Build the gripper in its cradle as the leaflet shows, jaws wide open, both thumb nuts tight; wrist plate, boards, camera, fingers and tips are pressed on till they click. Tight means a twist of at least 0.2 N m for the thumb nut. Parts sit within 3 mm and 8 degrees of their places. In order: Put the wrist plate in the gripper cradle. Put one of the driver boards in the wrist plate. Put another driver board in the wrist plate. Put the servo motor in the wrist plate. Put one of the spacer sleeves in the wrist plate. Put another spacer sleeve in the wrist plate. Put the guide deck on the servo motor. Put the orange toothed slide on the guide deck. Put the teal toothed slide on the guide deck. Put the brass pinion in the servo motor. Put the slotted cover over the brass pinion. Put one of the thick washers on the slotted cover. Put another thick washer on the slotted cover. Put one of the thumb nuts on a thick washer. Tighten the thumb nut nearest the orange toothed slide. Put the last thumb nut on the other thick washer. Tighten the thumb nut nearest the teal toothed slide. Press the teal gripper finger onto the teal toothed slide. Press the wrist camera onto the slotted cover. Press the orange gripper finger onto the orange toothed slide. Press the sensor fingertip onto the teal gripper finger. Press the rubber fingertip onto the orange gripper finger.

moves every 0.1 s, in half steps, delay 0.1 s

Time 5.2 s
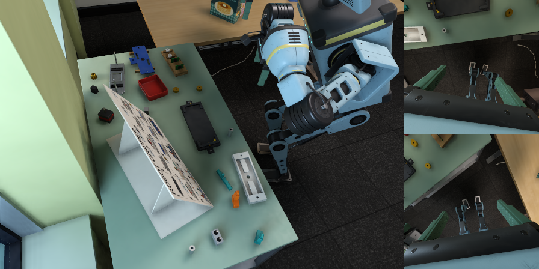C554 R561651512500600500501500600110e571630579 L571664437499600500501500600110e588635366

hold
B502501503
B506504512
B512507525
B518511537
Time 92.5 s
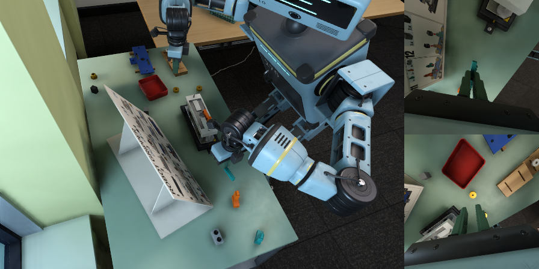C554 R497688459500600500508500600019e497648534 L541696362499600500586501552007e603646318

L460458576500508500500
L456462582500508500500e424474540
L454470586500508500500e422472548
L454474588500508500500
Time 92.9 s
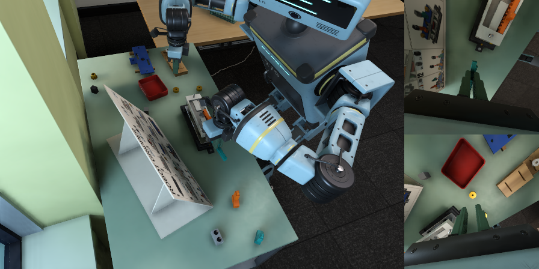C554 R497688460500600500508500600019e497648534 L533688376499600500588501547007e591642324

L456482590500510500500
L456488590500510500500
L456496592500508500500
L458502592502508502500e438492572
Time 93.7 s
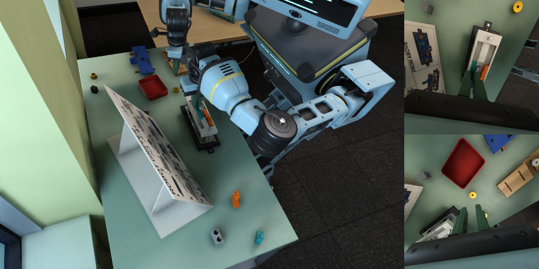C554 R497688460500600500508500600019e497647534 L516687416500600500594500535007e562639354

L492524528
hold
L500502502
hold
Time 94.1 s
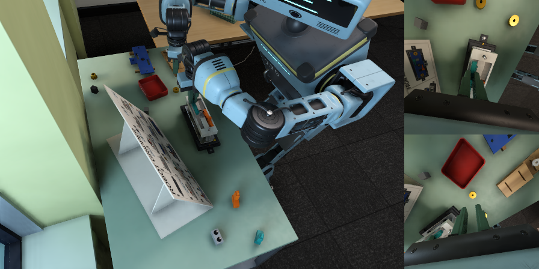C554 R497688459500600500508500600019e497647534 L514691423500600500594500534007e558642360

L500500500500502500500
hold
hold
L502508498
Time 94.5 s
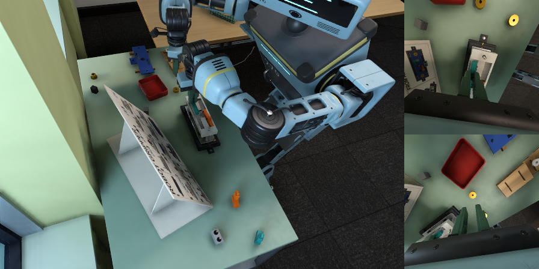C554 R497688460500600500508500600019e497647534 L514691423500600500594500534007e558642360

L506516496
L504518498
L502514500
L498508500
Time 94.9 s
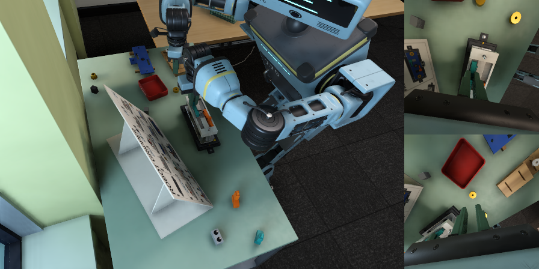C554 R497688459500600500508500600019e497647534 L514694423500600500594500534007e558643359

L496506500
L498510502
L500514502
L500510500
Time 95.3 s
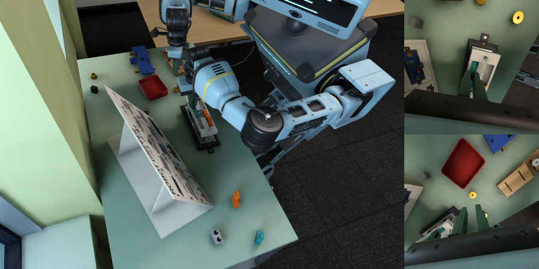C554 R497688460500600500508500600019e497647534 L514697423500600500594500534007e558645359

hold
hold
L500502500500498500514
L500502500500498500512
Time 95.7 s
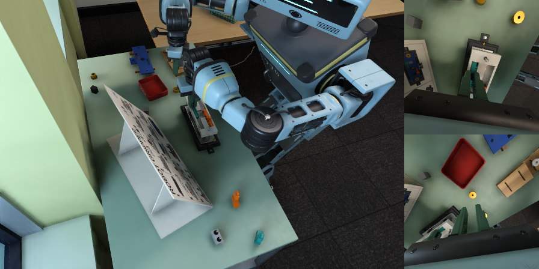C554 R497688460500600500508500600019e497647534 L514697423500600500594500534009e558645359

hold
hold
R506490504 L500488500
R518472510500496500500 L500466500e498474504
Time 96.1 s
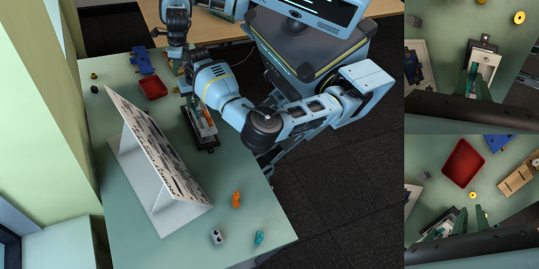C554 R497688460500600500508500600019e497647535 L514696423500600500594500534019e558645359

R536456520500490500500 L510454490
R558446530500486500500 L528458472500498500500
R564452532500484500500 L546468448500496500500
R554472528500486500500 L562480430500494500500
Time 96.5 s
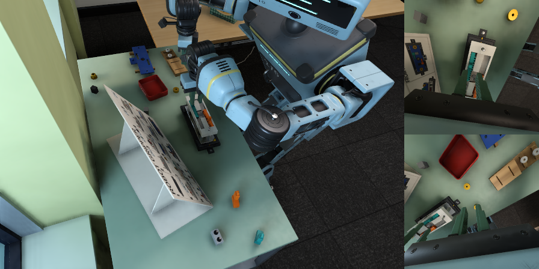C554 R506678464499600500500500600019e497644537 L518688419500600500594500535019e560641356

R534488518500492498500e506488514 L572486420500492500500e564492416
R516496508 L576490418500492498500e572496416
R504500502 L578494418500492498500e578500422
L578498418500492498500e584500428
